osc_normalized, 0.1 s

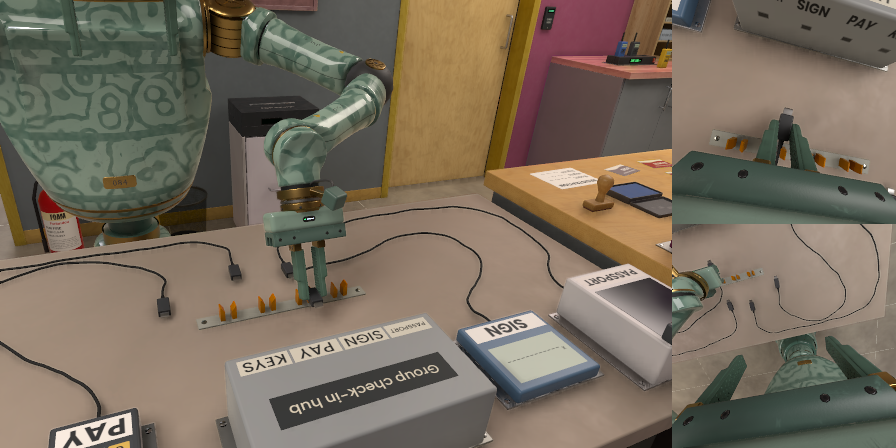R 365 46 365, 0 0 -100, 3 -100 0, 110. L 556 261 48, 42 1 -91, 4 -100 1, 17. Base. Camera 1121 55 464, -82 35 -45, 36 93 5

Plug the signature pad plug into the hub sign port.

[0.000, 0.000, 0.000, 0.000, 0.000, 0.000, -1.00, 0.010, 0.003, 0.000, 0.000, 0.000, 0.000, 1.00, 0.000, 0.000, 0.000]
